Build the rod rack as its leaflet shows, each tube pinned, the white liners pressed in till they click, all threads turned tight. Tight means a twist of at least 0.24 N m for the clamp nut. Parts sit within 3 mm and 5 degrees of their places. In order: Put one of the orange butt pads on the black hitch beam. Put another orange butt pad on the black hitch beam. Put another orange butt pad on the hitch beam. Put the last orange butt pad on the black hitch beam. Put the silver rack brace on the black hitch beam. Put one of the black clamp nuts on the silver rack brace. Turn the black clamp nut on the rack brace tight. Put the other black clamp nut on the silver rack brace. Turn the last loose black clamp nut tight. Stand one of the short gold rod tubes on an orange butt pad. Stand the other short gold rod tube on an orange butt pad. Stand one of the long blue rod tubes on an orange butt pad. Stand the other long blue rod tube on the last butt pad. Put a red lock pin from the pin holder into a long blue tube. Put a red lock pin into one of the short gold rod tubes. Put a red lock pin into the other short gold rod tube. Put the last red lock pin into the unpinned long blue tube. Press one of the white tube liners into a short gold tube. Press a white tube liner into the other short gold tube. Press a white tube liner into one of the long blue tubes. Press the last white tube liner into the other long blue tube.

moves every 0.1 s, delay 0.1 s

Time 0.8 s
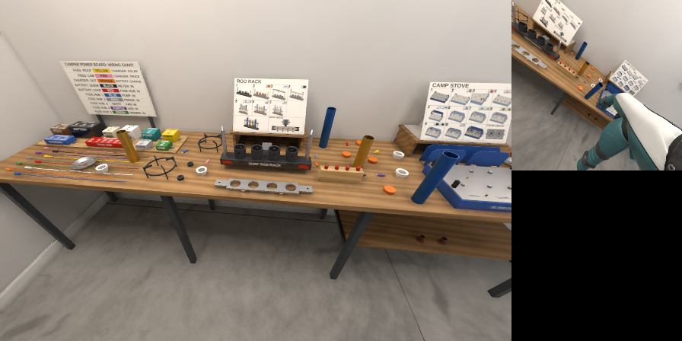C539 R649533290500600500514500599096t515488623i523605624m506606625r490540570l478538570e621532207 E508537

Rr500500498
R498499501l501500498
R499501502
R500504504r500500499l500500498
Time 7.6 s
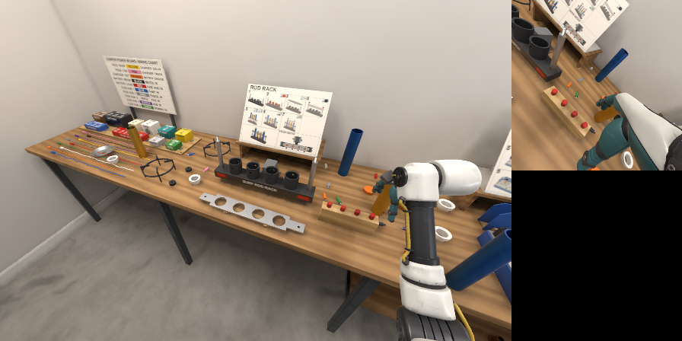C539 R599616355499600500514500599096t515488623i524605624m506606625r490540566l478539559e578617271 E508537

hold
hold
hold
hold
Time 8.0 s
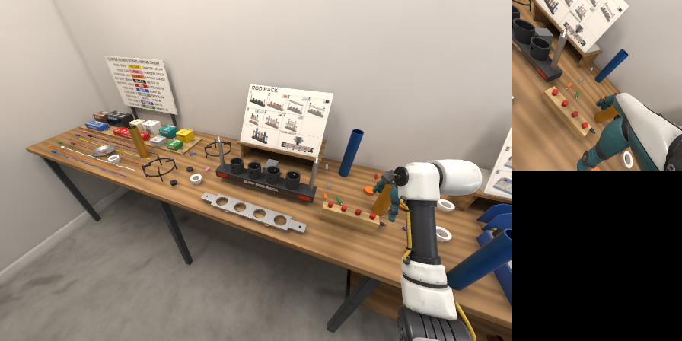C539 R601616356500600500514500599096t515488623i524605624m506606625r490540566l478539559e580616272 E508537

hold
hold
hold
hold
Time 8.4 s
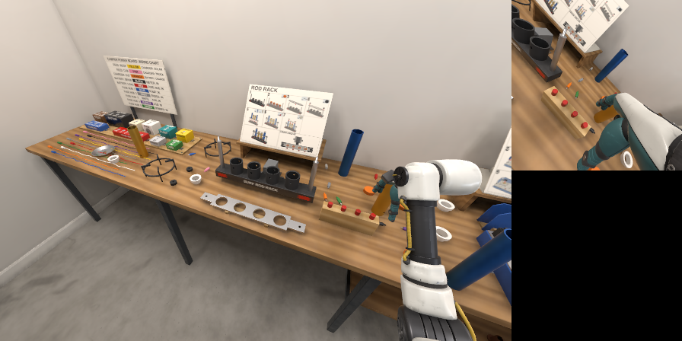C539 R601616356500600500514500599096t515488623i524605624m506606625r490540566l478539559e580616272 E508537

E490501
E465505
E431510
E400515
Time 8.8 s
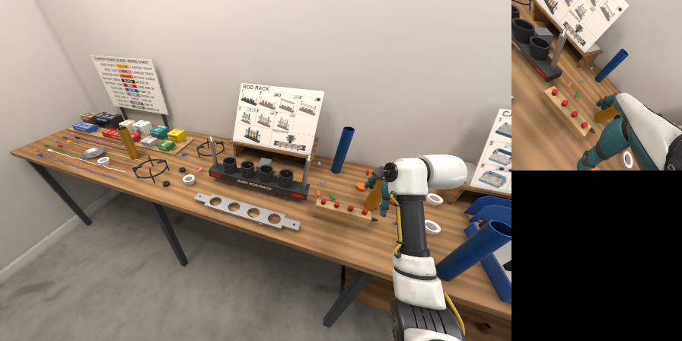C539 R592616362500600500507500600096t515488623i524605624m506606625r490540566l478539559e576616277 E504537

E385517
E391516
E417512
hold
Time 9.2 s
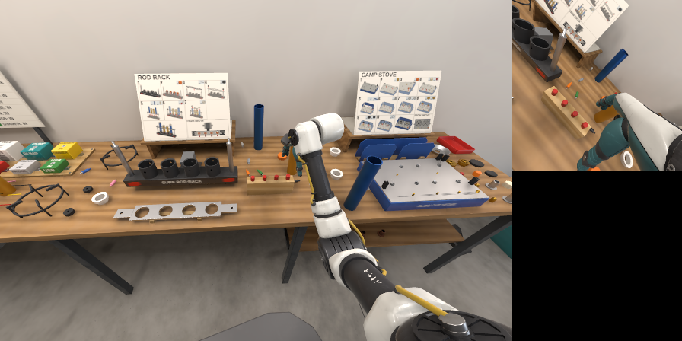C543 R535615388500600500468500595096t515488623i524605624m506606625r490540566l478539559e553615303 E482541

hold
hold
hold
hold
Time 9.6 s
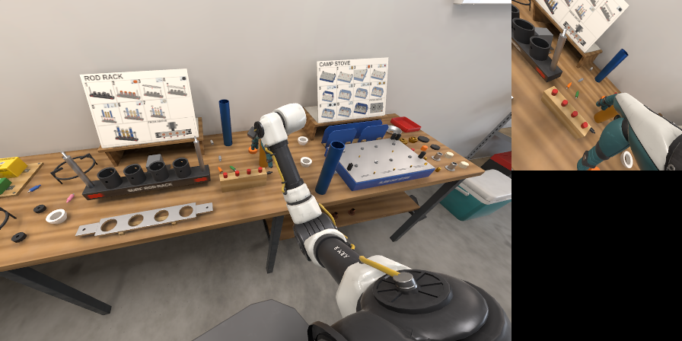C544 R508614391500600500453500588096t515488623i524605624m506606625r490540566l478539559e540615311 E472542

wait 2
R519509502500507500500t500510501i500486501m500489500
R538520506500514500500t500512501i500485501m500488500
R551529509500519500500t500512501i500487500m500488500
R550530509501520500500t500511500i500496500m500489500
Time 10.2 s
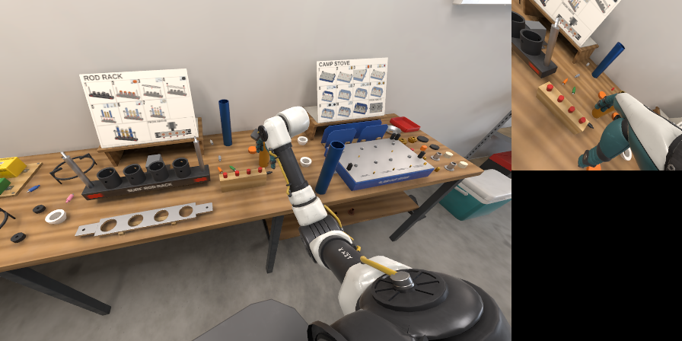C544 R515618393500600499460501592085t515496624i524594626m506598625r490540566l478539559e547616310 E472542

R547532508501520500500t500506500i500497500m500495500
R544535508501520499500t500505500m500495500
R538541507500519499500t500510500i500493500m500496500r500500499l501500499
R531543505500518499500t500501500i500499500m500499500r500500501l501500500
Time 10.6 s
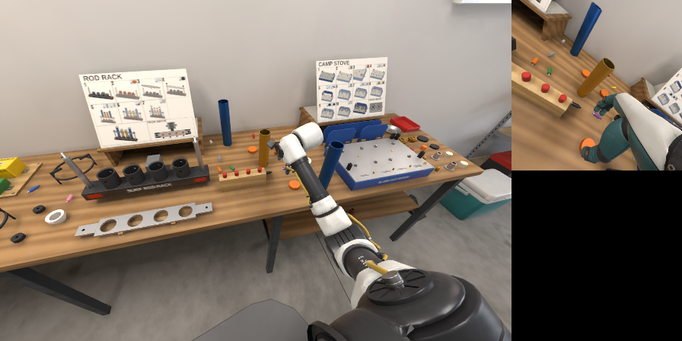C544 R533631397499600500485500599069t515505624i524588625m506589625r490540566l478539559e560617304 E472542

R519530502501512500500
R507512500501506500500m500501500r500500501
hold
hold
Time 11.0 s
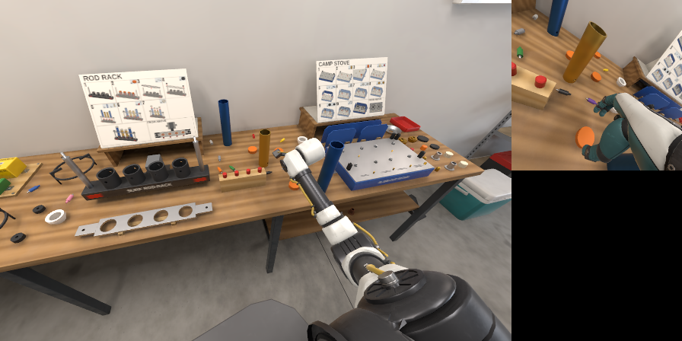C544 R541643398500600500502500600065t515507624i524587625m506588625r490540566l479539559e563619300 E472542

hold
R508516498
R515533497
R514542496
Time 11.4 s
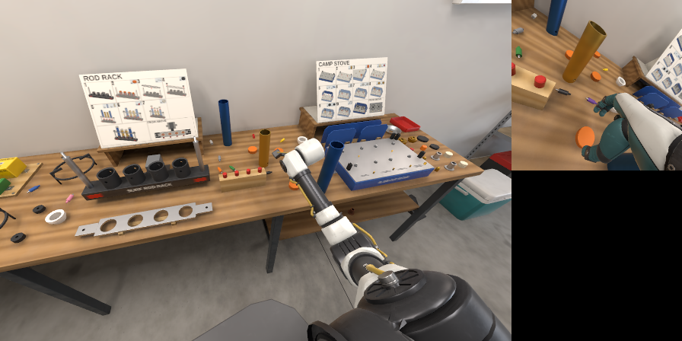C544 R542645398500600500503500600066t515506624i524587625m506588625r490540566l479539559e563620300 E472542

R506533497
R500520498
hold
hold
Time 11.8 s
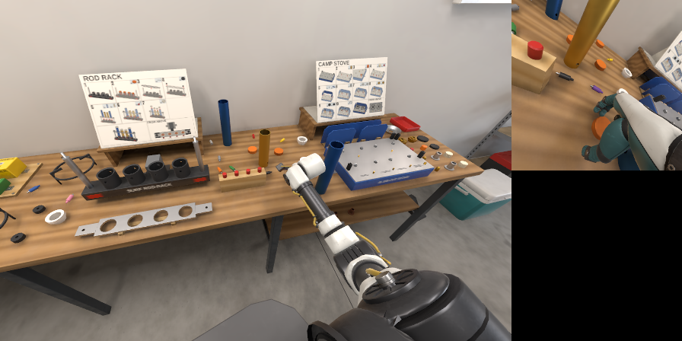C544 R546659397500600500503500600066t515506624i524587625m506588625r490540566l479539559e564622295 E472542

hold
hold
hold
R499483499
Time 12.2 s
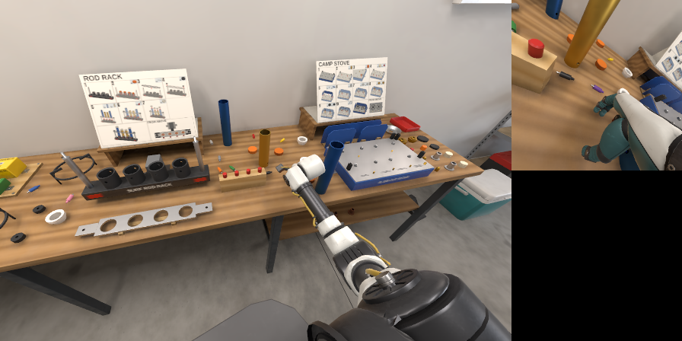C544 R546659398500600500503500600066t515506624i524587625m506588625r490540566l479539559e564622295 E472542

R499468499
R499457499
R500460499
R500473499
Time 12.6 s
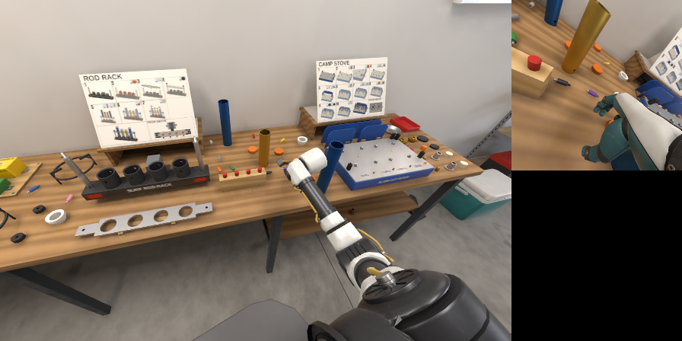C544 R545650398500600500503500600066t515506624i524587625m506588625r490540566l479539559e567620297 E472542

R500487499
hold
hold
hold
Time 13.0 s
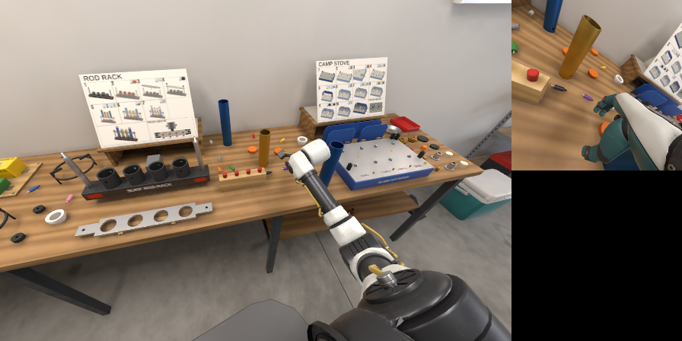C544 R545644398500600500503500600066t515506624i524587625m506588625r490540566l479539559e568618299 E472542

R499498499500507500500
R499498499500514500500
R499498499500519500500
R500499499500518499500
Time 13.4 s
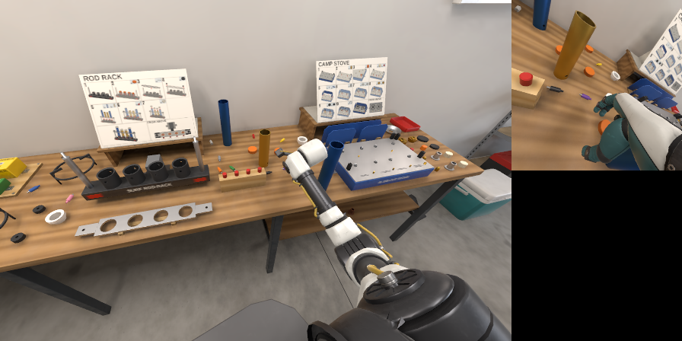C544 R545644398500600500514500599066t515506624i524587625m506588625r490540566l479539559e565619299 E472542

R499499499500512499500
hold
R500498498500501500500
hold
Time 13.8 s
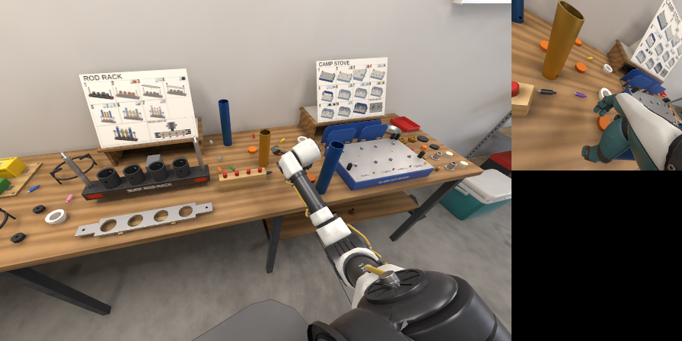C544 R545644398500600500528500596066t515506624i524587625m506588625r490540566l479539559e560620300 E472542

hold
R496476495500493500500
R493454492500486500500
R491439489501481500500
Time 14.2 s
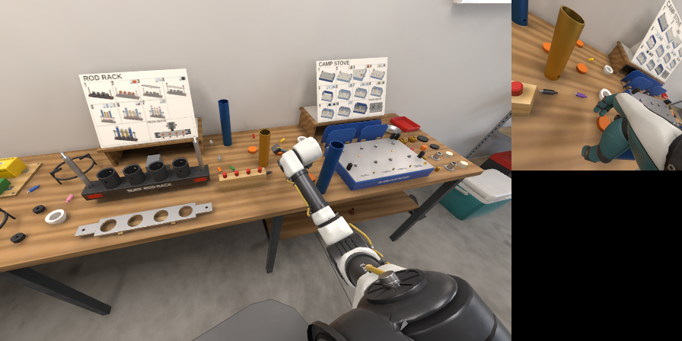C544 R545642397500600500526501597066t515506624i524587625m506588625r490540566l479539560e561620300 E472542

R490439488500480500500
R490439488500480500500
R490439488500480500500
R490439488500480500500
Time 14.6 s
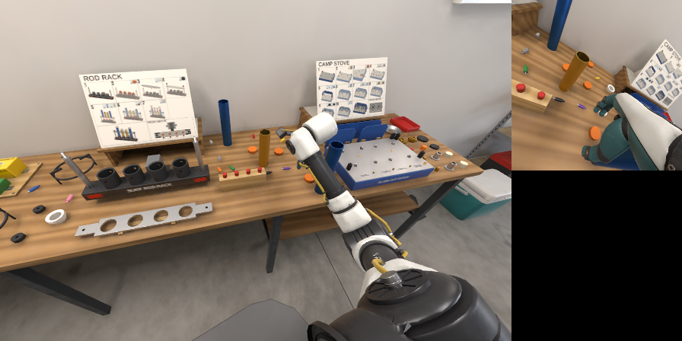C544 R542620393500600501501499600066t515506624i524587625m506588625r490540566l479539560e570612305 E472542

R490438488499480500500
R490439489499480500500
R490443489500481500500
R493461492500488500500
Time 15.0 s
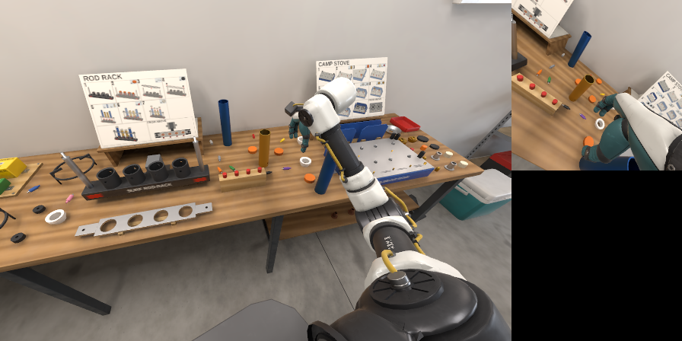C544 R538597389501600500475500597066t515506624i524587625m506588625r490540566l479539560e576600313 E472542

hold
R499496499499499501500
hold
hold
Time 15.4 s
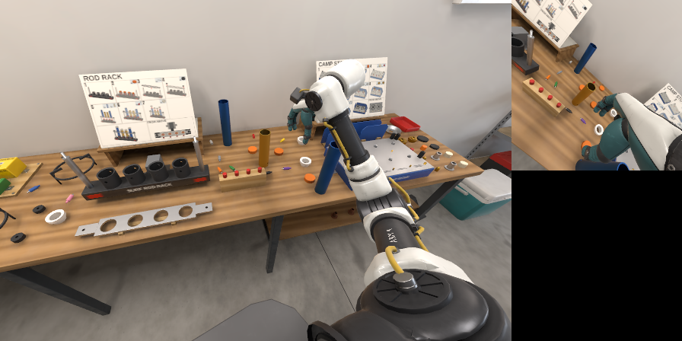C544 R537588387500600500464500593066t515506624i524587625m506588625r490540566l479539560e576595316 E472542

hold
hold
B499498502
B497496503
B496494505
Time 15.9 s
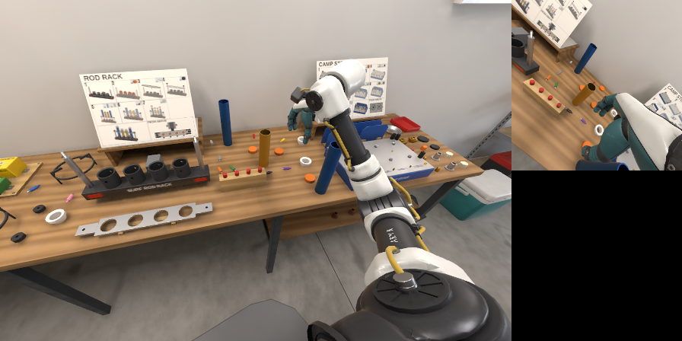C544 R537588387500600500464500593066t515506624i524587625m506588625r490540566l479539560e576595316 E472542

B495492507
B493489509
B491487511
B490485513
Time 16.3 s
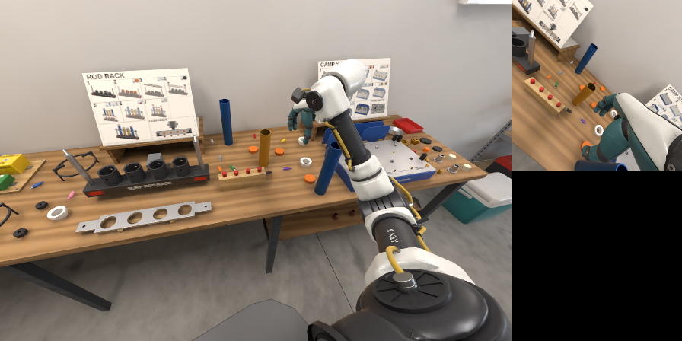C544 R537588387500600500464500593066t515506624i524587625m506588625r490540566l479539560e577595316 E472542

B489483514
B488481516
B487479517
B486477519
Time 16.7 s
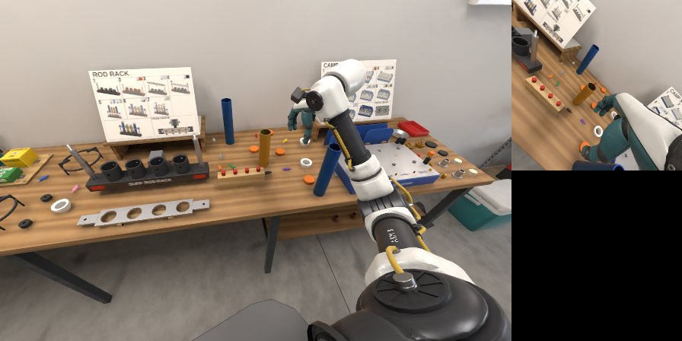C544 R537588388500600500464500593066t515506624i524587625m506588625r490540566l479539559e576595316 E472542

B484475521
B483474523
B482472524
R499498498 B481470525
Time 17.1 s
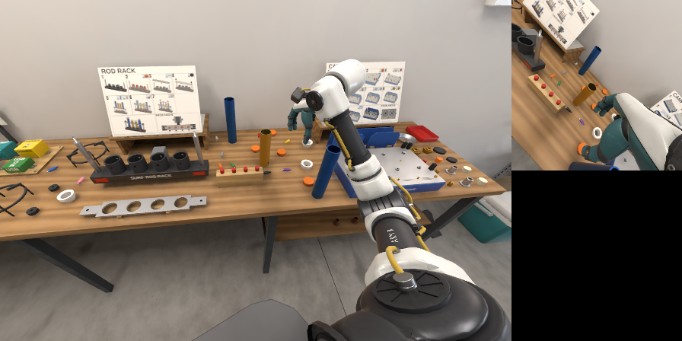C544 R537588387500600500464500593066t515506624i524587625m506588625r490540566l479539560e575595316 E472542

B480469526
B480467527
B479466528
B478464530
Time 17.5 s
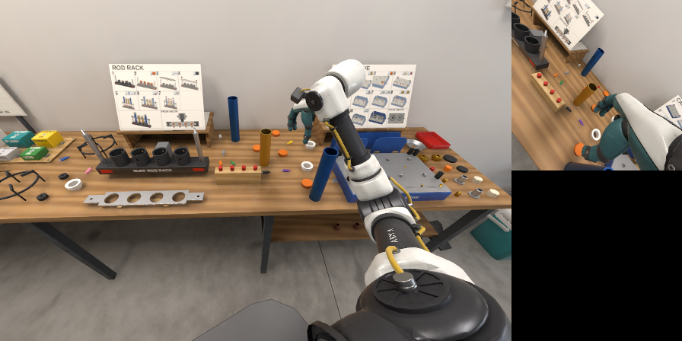C544 R537588388500600500464500593066t515506624i524587625m506588625r490540566l479539559e575595316 E472542

B477463531
B476462532
B475461533
B475459534
